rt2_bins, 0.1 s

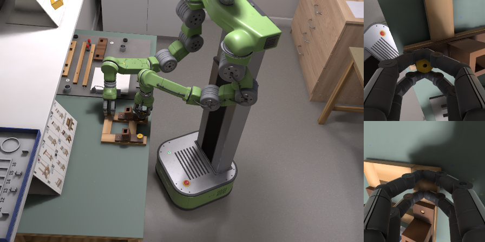R 540 -100 33, 18 37 -91, -40 -82 -41, 0, tips 18 -8 145, 18 5 144, -18 6 144, -18 -7 145. L 395 -21 54, 7 -4 -100, 76 -65 8, 0, tips 19 3 145, 18 -3 145, -18 -3 145, -18 5 145. Base. Camera 945 1208 1579, -36 -55 -76, -89 44 10

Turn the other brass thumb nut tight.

0 128 128 128 128 128 128 254 128 128 128 128 128 128 128 128 128 128 128 128 129 129 128 132 127 87 254 128 128 128 128 128 128 128 128 128 128 128 128 128 128 128
